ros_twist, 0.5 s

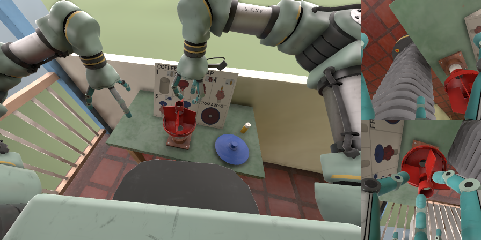R 449 3 1089, -2 3 -100, -92 38 3, 44, tips 0 -30 147, 26 15 147, -26 15 147. L 419 280 1059, -5 0 -100, 98 -17 -5, 142, tips 0 90 142, 78 -45 142, -78 -45 142. Base. Camera 100 9 1395, 61 5 -79, 8 -100 0

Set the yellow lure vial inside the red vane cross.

right_twist: {linear: {x: 0.041, y: -0.209, z: -0.063}, angular: {x: -0.02, y: -0.01, z: 0.03}}
right_gripper: {position: 0.044}
right_thumb: {thumb_x: 0.000, thumb_y: 0.000, thumb_z: 0.000}
right_index: {index_x: 0.000, index_y: 0.000, index_z: 0.000}
right_middle: {middle_x: 0.000, middle_y: 0.000, middle_z: 0.000}
left_twist: {linear: {x: 0.000, y: -0.001, z: 0.000}, angular: {x: 0.00, y: 0.00, z: 0.00}}
left_gripper: {position: 0.142}
left_thumb: {thumb_x: 0.000, thumb_y: 0.000, thumb_z: 0.000}
left_index: {index_x: 0.000, index_y: 0.000, index_z: 0.000}
left_middle: {middle_x: 0.000, middle_y: 0.000, middle_z: 0.000}
cmd_vel: {linear: {x: 0.000, y: 0.000}, angular: {z: 0.000}}
